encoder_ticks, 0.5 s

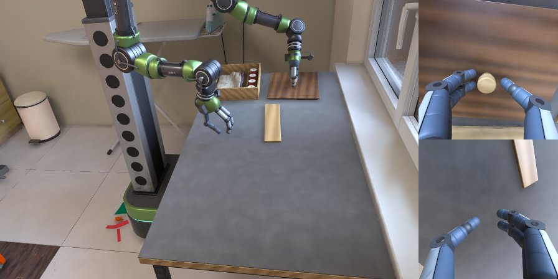R joints 20 -15 107 4 -110 -7, 377 -302 62, 40 0 -92, 88 -26 39, 30, tips 0 -24 145, 12 23 147, -12 23 147. L joints 3 36 34 41 -78 73, 636 181 29, 0 0 -100, -3 -100 0, 42, tips 0 30 145, 12 -29 147, -12 -29 147. Torso joints 668. Base. Camera 601 -1345 729, -22 81 -55, 98 19 -11
2281,1882,3268,2096,796,1973,30,0,-24,145,12,23,147,-12,23,147,2085,2453,2437,2515,1166,2879,42,0,30,145,12,-29,147,-12,-29,147,668,0,0,2048

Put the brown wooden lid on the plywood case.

2281,1882,3268,2096,796,1974,30,0,-24,145,12,23,147,-12,24,147,2085,2452,2438,2514,1166,2880,11,0,16,143,12,-16,145,-12,-16,145,668,0,0,2048
